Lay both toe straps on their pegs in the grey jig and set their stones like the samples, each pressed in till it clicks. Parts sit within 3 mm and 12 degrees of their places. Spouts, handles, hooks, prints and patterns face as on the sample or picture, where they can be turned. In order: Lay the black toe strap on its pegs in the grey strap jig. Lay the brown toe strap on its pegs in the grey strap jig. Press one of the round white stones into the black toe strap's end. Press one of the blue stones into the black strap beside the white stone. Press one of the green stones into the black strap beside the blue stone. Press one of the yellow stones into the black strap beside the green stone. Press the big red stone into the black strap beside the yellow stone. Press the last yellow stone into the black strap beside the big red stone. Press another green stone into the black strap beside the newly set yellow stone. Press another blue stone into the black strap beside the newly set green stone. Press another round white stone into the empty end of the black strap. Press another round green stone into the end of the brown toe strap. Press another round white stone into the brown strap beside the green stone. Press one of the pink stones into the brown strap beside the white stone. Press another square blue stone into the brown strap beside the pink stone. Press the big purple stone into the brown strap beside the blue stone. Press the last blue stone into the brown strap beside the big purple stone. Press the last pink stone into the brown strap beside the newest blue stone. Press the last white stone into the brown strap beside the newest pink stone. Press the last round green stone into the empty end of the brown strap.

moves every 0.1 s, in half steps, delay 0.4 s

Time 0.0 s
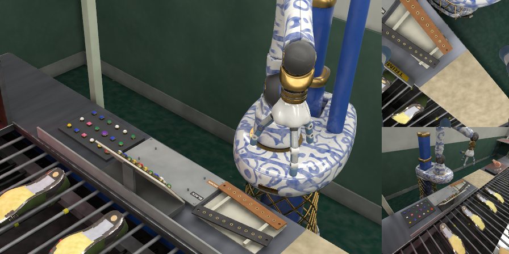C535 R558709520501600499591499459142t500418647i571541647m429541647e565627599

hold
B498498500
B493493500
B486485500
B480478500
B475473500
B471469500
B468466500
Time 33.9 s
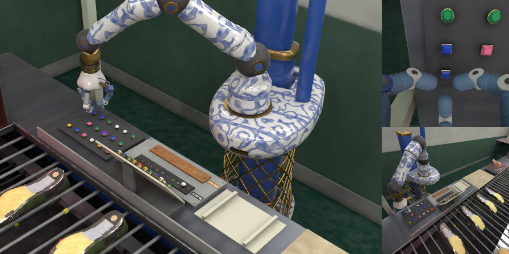C535 R418761644496600504406498467023t500480633i517510633m484509632e486655623

hold
hold
hold
Rt500505500i496498500m504498500
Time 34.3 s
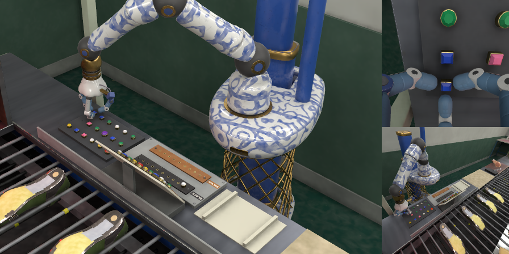C535 R418767644496600504405498467023t500480633i517510633m484509632e484658622

hold
Rt500505500i496497500m504498500
Rt500504500i496497500m504498500
Rt500504500i496497500m504498500
Rt500499500i500500499m504498500
Ri500500499m502499500
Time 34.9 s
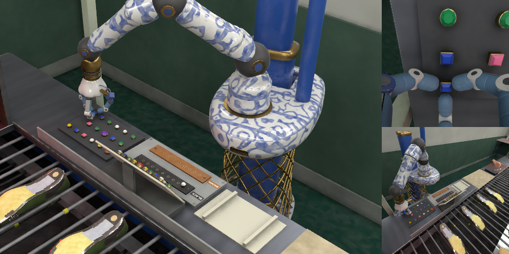C535 R418767644496600504406498467017t500484633i515508633m486508632e483658622

Rt500504497i494496496m504497497
R500494500
R500480500
R505470494t500505497i493496495m505497496
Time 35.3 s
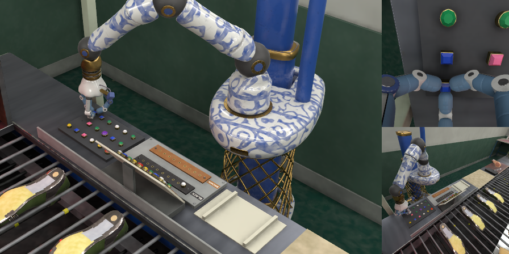C535 R418767644496600504406498467011t500486633i513507634m489507633e483658622

R516466481498500499500t500506497i492495495
R530470466t500506496i491495494m506497495
R542478449e537472469
R554486435499500497500t500507495i490494492m507496494
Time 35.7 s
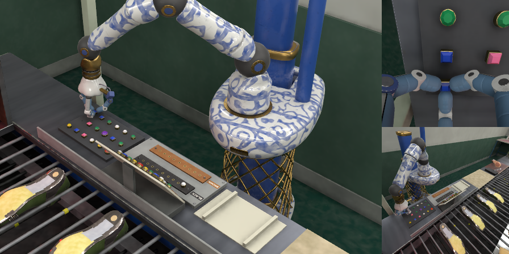C535 R418766644496600504406498467011t500485633i512507633m490506632e484657622

R561494425
R564498422t500508495i489493491m509495494
R568500419t500509494i488492490m509495493
R569500418499500497500i487492490m510494493
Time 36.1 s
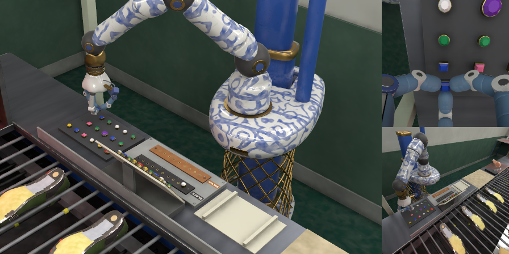C535 R424759637496600503406497467011t500485633i512508634m490506632e491651619

R568498419t500510493i486492489m511494492
R566498419
R566498419t500511493i485491488m512493491
R565500420497500496500
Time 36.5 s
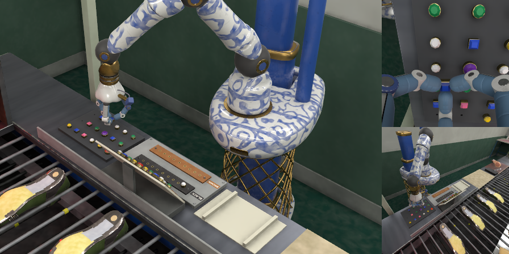C535 R438759620497600502405498467011t500485633i512508633m490506632e502645612

R567500421
R566500419
R566498419
R566500419
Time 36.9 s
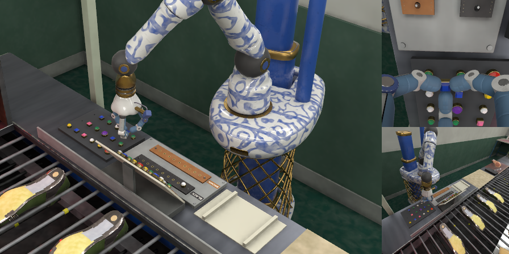C535 R452759602498600502405499468011t500486633i512508633m490506632e512641607

R567500421496500498500
R567500421
R566498419
R562504423499500497500
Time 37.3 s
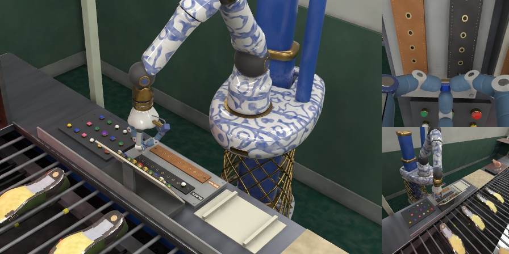C535 R467759584499600501405500468011t500486633i512508633m490506632e521639602

R554510435
R541512451497498496500
R529510467
R513508482t500511492i485490487m512494492
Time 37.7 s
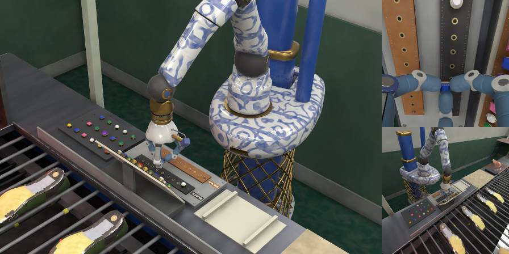C535 R481759567500600500405500468011t500486633i512508633m490506632e529639598

hold
hold
hold
hold
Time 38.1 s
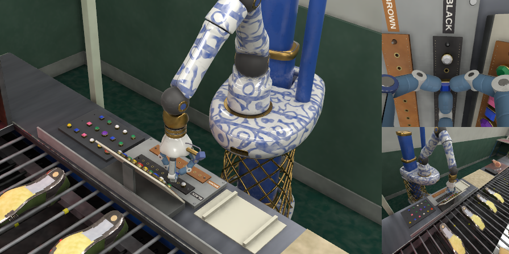C535 R491761556502600499406501467011t500486633i512508633m490506632e532641593

R500508500496500498500
R502516501495502496500
R499516502
R500514500
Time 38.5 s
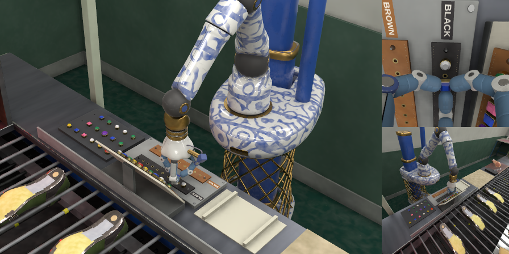C535 R491762555502600499406501467011t500486633i512508633m490506632e532641593

R500518500
R499520502
R498516504
Ri485491489m512493491
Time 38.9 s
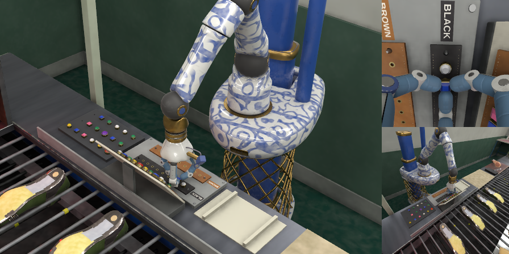C535 R491765555504600497405503468011t500486633i512508633m490506632e530642592

hold
hold
R499506502503500499500t500506497i492495495m506496496
R500496500t500500501i499500500m501500500
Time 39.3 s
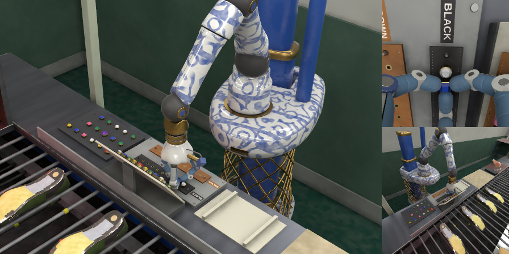C535 R491766555503600496405502467011t500485633i513507633m490506632e529643591

R502486501t500499500i501500500m499500500
R498476504t500498500i502501500m498501500
R490476515502498501500t500497499i503501500m497502500
R478482527503496504500t500496500i504502500m494503501
R465488545
R453494561504498502500
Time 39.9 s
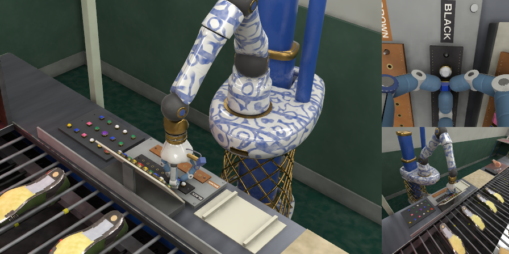C535 R491765555504600497406502467011t500485634i513507633m490506632e530642592

R442496574503496504500m498501500
R436500582
R434500586503496504500e469500518
R432500585t500500499i500500499e470502517
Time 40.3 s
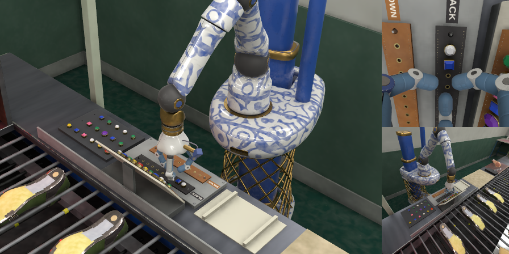C535 R487761561502600498406501466020t500481633i516509633m485508633e530640596

R432500585504496502500
R431500587503496504500
R434500586503496504500
R434500586503496504500
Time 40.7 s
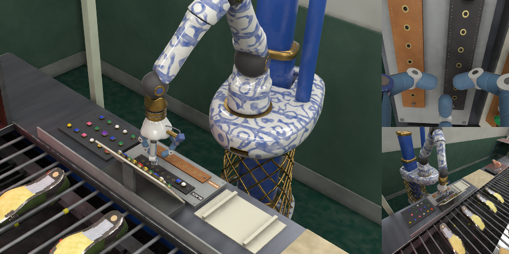C535 R473761578500600499407500463022t500480633i517509633m484509633e523639601

R432500585503498504500
R432500585503498504500
R434500586503496504500
R435500584503496504500
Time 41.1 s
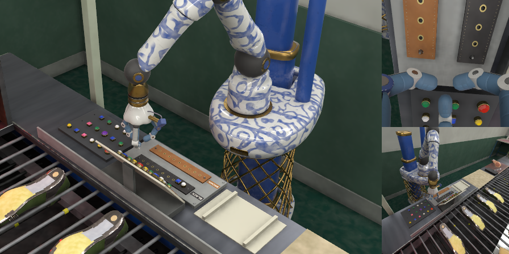C535 R459761597498600501408499461022t500480632i517509632m483509633e515640606

R442500574503498504500
R451500561503498504500
R466500543503496504500
R480500528503496504500
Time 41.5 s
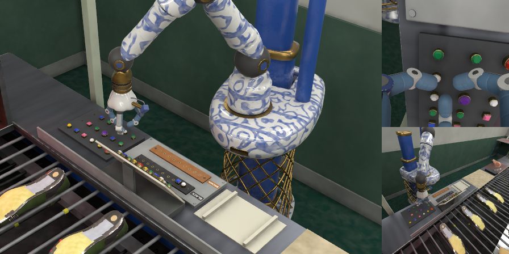C535 R444761615496600502409498458022t500480632i517509632m483509633e505643612

R491500514503498504500
hold
hold
hold
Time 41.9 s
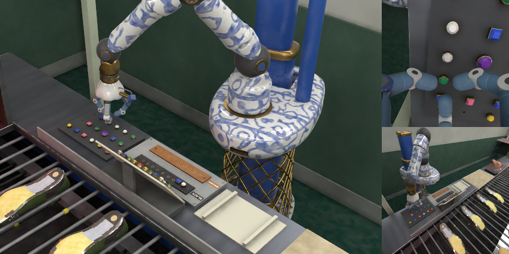C535 R434761629495600504410497456022t500480632i517509632m483509633e498646617

R501518498
R502534496
R502534496
R501522498
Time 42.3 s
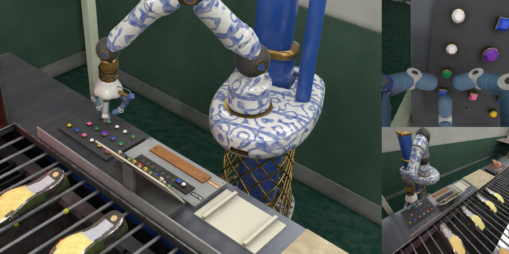C535 R432761631493600505411496455022t500480632i517509632m483509633e497646617

R500510500
hold
hold
R500500500
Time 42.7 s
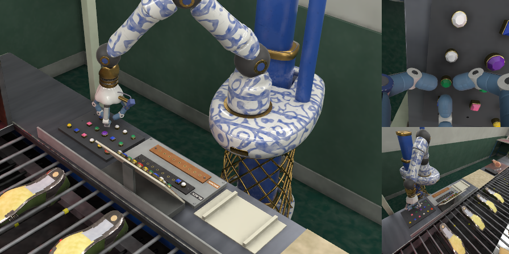C535 R432766630493600505411496455022t500480632i517509632m483509633e495648616

Rt500503500i498499500m502499500
Rt500505500i496498500m504498500
hold
Rt500504500i496498500m504497500
Rt500504500i496498500m504497500
Rt500504500i496498500m504497500
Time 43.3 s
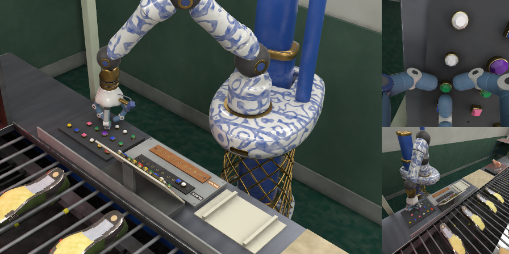C535 R432768630493600505411496455022t500481632i517509632m484509633e494649616

Rt500504500i496498500m505498500
Rt500501499i497499498m503499498
R500498500t500502497i495498496m505497495
R500488500m505497495
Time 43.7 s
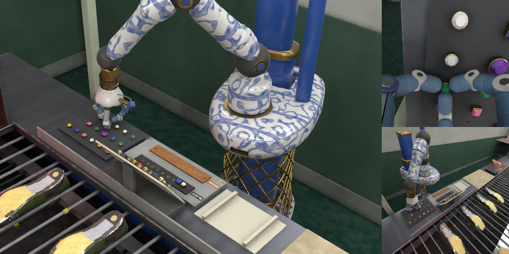C535 R432768630493600505411496455011t500487632i512507632m488506633e494649616

R501476498t500503498
R509468486t500504498i495497497
R519468474i495496496m505497496
R534474457t500505497i494496495m506497496
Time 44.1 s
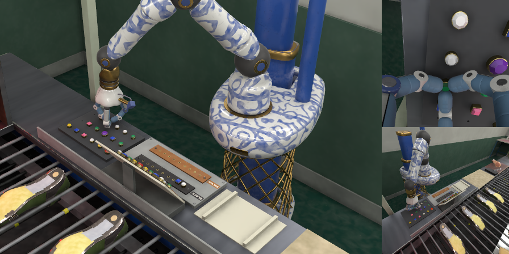C535 R432767630493600505411496455008t500488632i511506633m489506633e494649616

R546482442499500497500i493495494m507496495
R555490429t500506496
R560496422t500507495i491495494m509495494
R562500419
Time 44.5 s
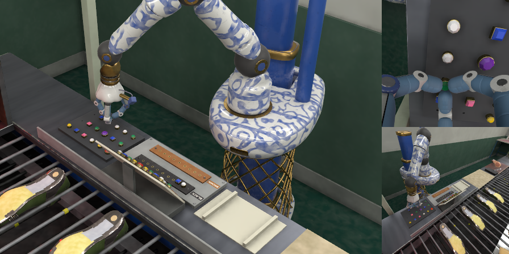C535 R434761627493600505411496455008t500487632i511506632m490506632e499645616

R562500417499500497500
R562500417
R563498420
R563500420498500499500
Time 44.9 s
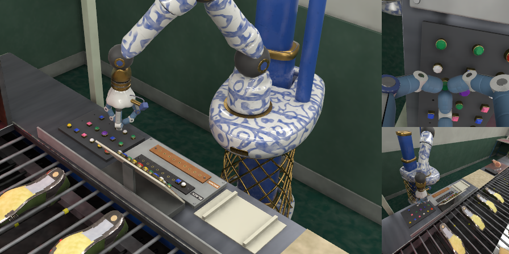C535 R446759613494600504411496455008t500487632i511506632m490506632e509641611

R562500419e540498473
R562500419
R562500419499500497500m508494494
R563500420497500496500
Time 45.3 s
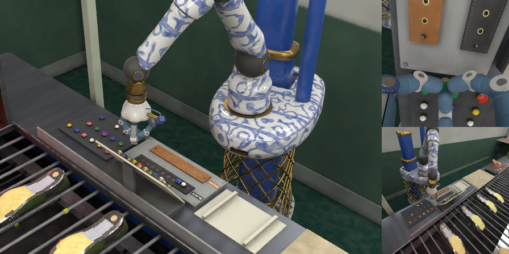C535 R459759595495600504411497455008t500488632i511506632m490506632e518639606

R561500420
R555504429
R547510440
R532510458499500497500
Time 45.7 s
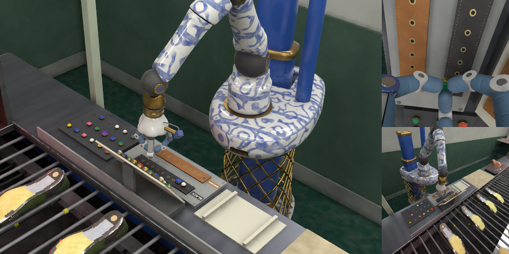C535 R473759577495600504411497455008t500488632i511506632m490506632e526639600

R519506474
R509504491498500499500
hold
R500500500498500499500
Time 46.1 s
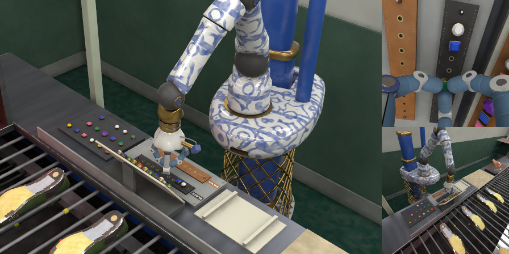C535 R485760562496600503411498455008t500487632i510506632m490505633e532640594

hold
hold
R500506500
R501514498
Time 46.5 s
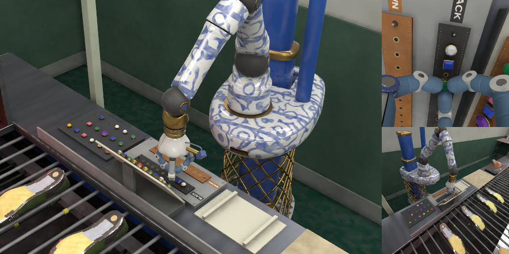C535 R488761558497600502411498455008t500487632i510506632m490505633e533641593

R499516497
R498514499
R500516500i492494493
R502520501
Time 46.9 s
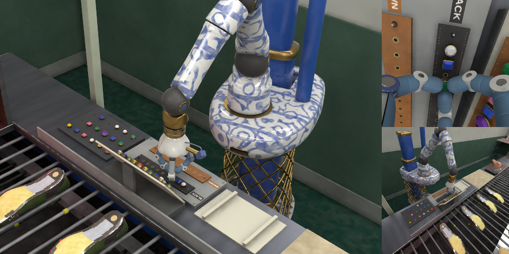C535 R488762558497600502410498455008t500487632i510506632m490505633e533641593

R502516501
Rt500508496i489494493m512495492
Rt500509495i488494492m513494491
Ri487493491m514493490
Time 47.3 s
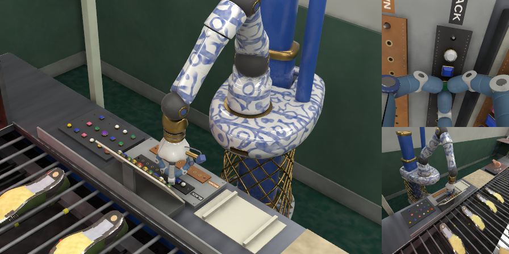C535 R488765558497600502410498455008t500488632i511506632m489505633e531643591

R500510500t500507496i490495494m511495493
R502504501t500502499i496498498m504498498
R504496502t500499500i501500500m499500500
R505486504t500498500i501501500m499501500
R503476508t500497500i502501500m498501500
R490478515t500496500i504502500m496503500
